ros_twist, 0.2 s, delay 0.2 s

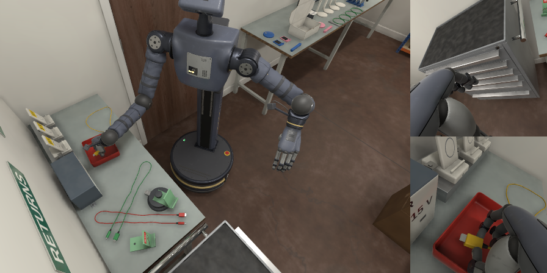R 549 -396 48, 21 -11 -97, -46 -89 0, 6, tips 18 32 107, 20 60 109, 7 45 62, -10 44 55, -22 42 51. L 432 457 322, 0 0 -100, -100 0 0, 96, tips 15 12 123, 21 -106 124, 4 -106 125, -13 -107 122, -28 -104 102. Base. Camera 1020 323 1107, -58 -17 -79, -33 94 4

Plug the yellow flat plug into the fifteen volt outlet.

right_twist: {linear: {x: 0.015, y: -0.005, z: -0.001}, angular: {x: 0.00, y: 0.00, z: 0.00}}
right_gripper: {position: 0.000}
right_thumb: {thumb_x: -0.001, thumb_y: -0.025, thumb_z: 0.016}
right_index: {index_x: -0.005, index_y: 0.020, index_z: 0.021}
right_middle: {middle_x: 0.000, middle_y: 0.000, middle_z: -0.006}
right_ring: {ring_x: 0.000, ring_y: 0.000, ring_z: 0.000}
right_little: {little_x: -0.002, little_y: 0.000, little_z: -0.006}
left_twist: {linear: {x: 0.000, y: 0.000, z: 0.000}, angular: {x: 0.00, y: 0.00, z: 0.00}}
left_gripper: {position: 0.096}
left_thumb: {thumb_x: 0.000, thumb_y: 0.000, thumb_z: 0.000}
left_index: {index_x: 0.000, index_y: 0.000, index_z: 0.000}
left_middle: {middle_x: 0.000, middle_y: 0.000, middle_z: 0.000}
left_ring: {ring_x: 0.000, ring_y: 0.000, ring_z: 0.000}
left_little: {little_x: 0.000, little_y: 0.000, little_z: 0.000}
cmd_vel: {linear: {x: 0.000, y: 0.000}, angular: {z: 0.00}}
